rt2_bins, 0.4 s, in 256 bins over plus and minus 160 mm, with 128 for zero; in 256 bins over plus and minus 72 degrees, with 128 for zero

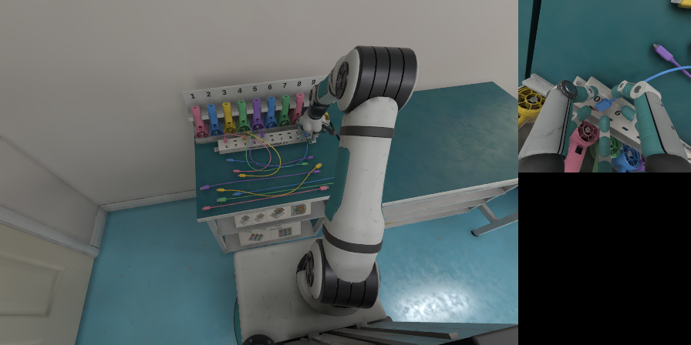R 656 -162 49, 23 -6 -97, 29 96 1, 48, tips 0 -30 146, 29 -9 146, 22 28 147, -18 25 146, -29 -10 146. Base. Head -10 56. Camera 12 174 756, 55 -10 -83, -17 -99 0

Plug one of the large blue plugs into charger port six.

0 129 128 128 128 129 128 185 128 128 128 128 128 128 125 124 127 129 127 128 128 128 128 128 128 128 128 128
